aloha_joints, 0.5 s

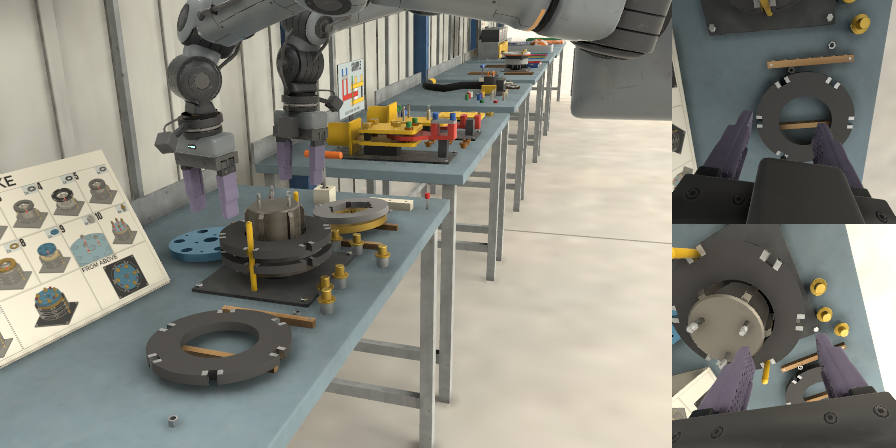R joints 99 -1 -109 63 -73 17 81, 565 26 221, 2 6 -100, -97 26 -1, 64. L joints 103 23 -122 62 -70 27 25, 624 245 220, -2 -7 -100, -97 26 0, 64. Torso joints 489. Base. Camera 65 1118 523, 35 -88 -32, -93 -36 -3
[1.804, 0.408, -2.130, 1.084, -1.219, 0.465, 0.432, 0.68, 1.730, -0.014, -1.896, 1.105, -1.275, 0.294, 1.411, 0.68, 0.489, 0.000, 0.000, 0.000]

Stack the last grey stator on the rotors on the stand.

[1.802, 0.405, -2.128, 1.084, -1.217, 0.465, 0.436, 0.68, 1.730, -0.008, -1.897, 1.111, -1.276, 0.294, 1.408, 0.68, 0.489, 0.004, -0.027, -0.032]
